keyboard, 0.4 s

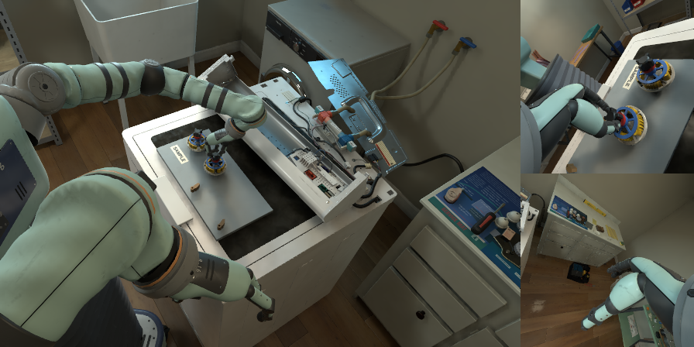R 3 440 159, 0 100 0, 100 0 -9, 81, tips 13 -10 103, 18 89 104, 3 90 105. L -41 879 778, 0 100 0, 97 0 24, 8, tips 14 -25 104, 13 -54 105, 5 -37 55. Base. Camera 969, 9 77 63, 99 -11 0

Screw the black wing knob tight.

L> r1 z4 thumb 1 7 1 index -1 -8 1
